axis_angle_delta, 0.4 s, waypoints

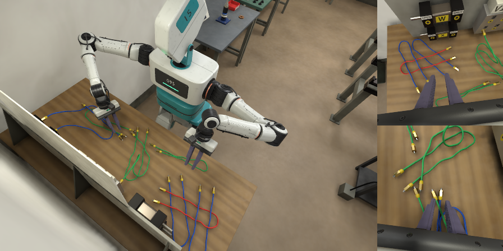R 398 -196 62, 9 31 -95, 96 -27 0, 26. L 400 302 241, 36 1 -93, 0 -100 0, 26. Base. Camera 767 444 1095, -51 -26 -82, -56 83 9

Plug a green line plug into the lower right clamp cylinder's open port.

right position: 0.7 2.2 -3.3; rotation: 0.24 -0.07 0.97 1.6
left position: 0.0 0.0 0.0
base: 0.0 0.0 0.0
